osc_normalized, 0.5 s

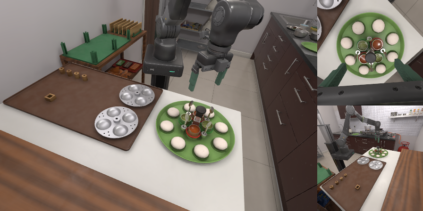R 595 139 227, 0 0 -100, -46 89 0, 110. Base. Camera 1092 -43 552, -74 4 -67, -4 99 10

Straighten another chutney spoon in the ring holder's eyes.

done
